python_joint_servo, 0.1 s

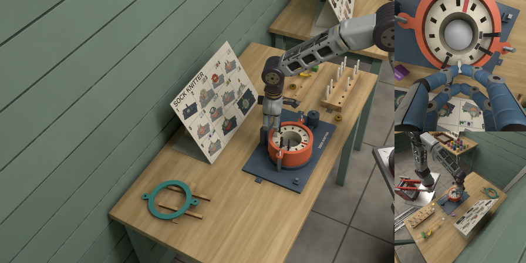R joints 21 20 108 2 52 -91, 788 -174 150, 2 2 -100, 35 94 3, 0, tips 18 -8 146, 18 8 146, -18 5 145, -18 -5 145. Torso joints 312. Camera 1029 940 1335, 2 -69 -72, -99 8 -10
arm.servo_j([0.362, 0.346, 1.878, 0.034, 0.905, -1.595])
arm.gripper.move(0.000)
arm.move_thumb(0.018, -0.008, 0.146)
arm.move_index(0.018, 0.008, 0.146)
arm.move_middle(-0.018, 0.005, 0.145)
arm.move_ring(-0.018, -0.005, 0.145)
torso.move(0.312)

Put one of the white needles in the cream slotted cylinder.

arm.gripper.move(0.003)
arm.move_thumb(0.018, -0.010, 0.145)
arm.move_index(0.018, 0.009, 0.146)
arm.move_middle(-0.018, 0.006, 0.145)
arm.move_ring(-0.018, -0.007, 0.145)
